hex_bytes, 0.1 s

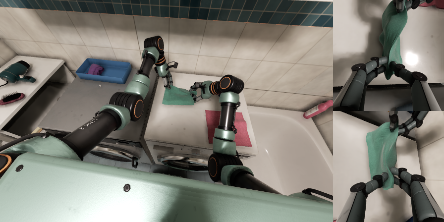R 149 529 460, -46 75 48, 12 -49 87, 3, tips 0 -8 143, 12 11 147, -12 12 145. L 17 526 509, 31 93 -17, -15 -13 -98, 4, tips 0 10 144, 12 -9 145, -12 -13 145. Base. Head 9 57. Camera 1482, 0 84 54, 100 0 0

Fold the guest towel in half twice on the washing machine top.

8007F57FF7F58067FBFFF800800800800800800800800800804804803800800800FFF800800800800800800800800800800800800800800
